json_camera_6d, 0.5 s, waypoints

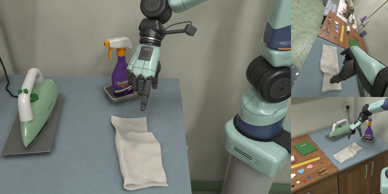R 10 -4 822, 1 82 57, -31 55 -78, 65, tips 15 -8 124, 15 101 125, 7 43 75, -10 40 66, -21 39 60. Camera 635, 0 -82 -57
{"arm": {"position": [0.010, -0.004, 0.822], "rotation": [0.950, 0.174, -0.259, -0.312, 0.546, -0.778], "gripper": 0.065, "thumb": [0.015, -0.008, 0.124], "index": [0.015, 0.101, 0.125], "middle": [0.007, 0.043, 0.075], "ring": [-0.010, 0.040, 0.066], "little": [-0.021, 0.039, 0.060]}}

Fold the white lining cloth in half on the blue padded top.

{"done": true}
